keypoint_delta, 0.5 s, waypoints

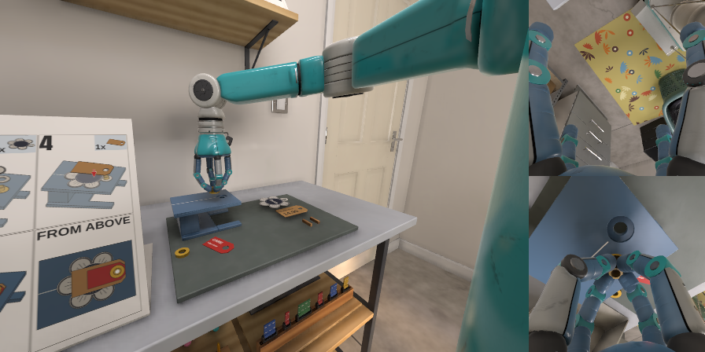R -123 127 441, 0 100 0, 50 0 -86, 8, tips 0 -10 123, 9 0 122, 0 11 123, -13 0 123. L -379 -66 -111, 1 100 0, 70 -1 71, 126, tips 0 73 123, 73 0 123, 0 -73 123, -73 0 123. Base. Head -46 13. Camera 1061, 0 22 97, 100 0 0

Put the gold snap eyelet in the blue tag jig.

R505506510504499492496499506t500504498i495501497m500495498r506501497 B500500500
